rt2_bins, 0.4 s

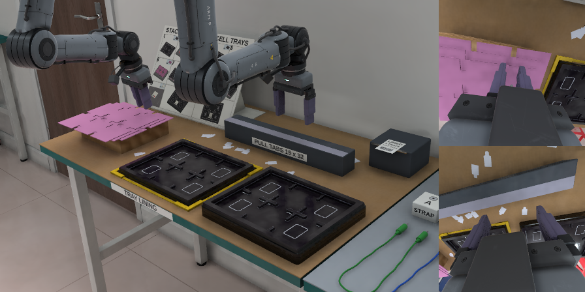R 401 -202 143, 4 0 -100, -5 -100 0, 92. L 272 296 107, 20 0 -98, 0 -100 0, 24. Base. Camera -727 -1087 732, 62 66 -42, 70 -71 -7

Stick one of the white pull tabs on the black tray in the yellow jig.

0 100 109 70 127 114 112 174 125 130 124 128 128 128 189 128 128 128
